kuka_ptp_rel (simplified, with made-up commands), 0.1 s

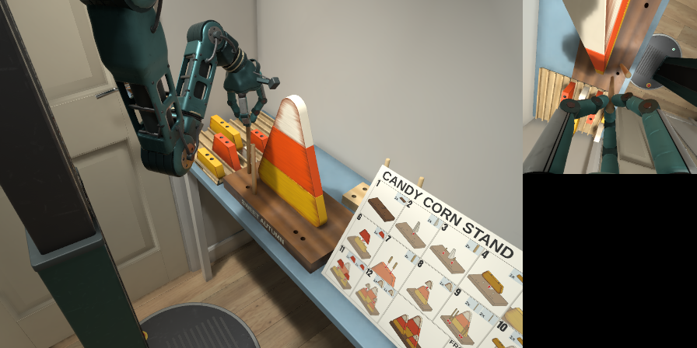R joints -39 0 136 -30 -100 -152, 355 140 258, 7 -3 -100, -99 8 -7, 6, tips 0 -11 151, 10 6 151, -10 6 151. Torso joints 788. Base. Camera -55 -629 780, 39 67 -63, 86 -51 -2

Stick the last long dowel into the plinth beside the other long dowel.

PTP_REL {A1 -0.11, A2 -1.62, A3 -0.56, A4 0.32, A5 2.17, A6 0.52}
GRIP(6.3)
